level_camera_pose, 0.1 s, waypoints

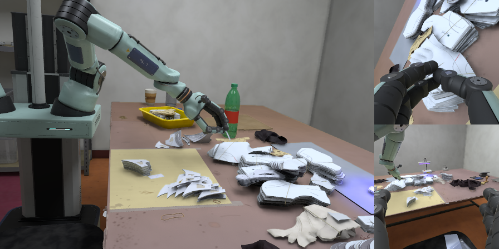R -593 150 816, 99 7 -11, -12 8 -99, 152, tips 0 -92 177, 15 90 178, -15 90 178. L 149 292 1119, 77 63 8, -43 61 -66, 0, tips 0 5 175, 15 -6 177, -15 -4 177. Camera 1182, 2 25 97, 100 -7 0
R352537454599507489488508401152t500500500i500500500m500500500 L537573530577563508457561434000t500500500i500500500m500500500

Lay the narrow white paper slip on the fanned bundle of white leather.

L550581540575566506453560435000t500483491i500515493m500513494
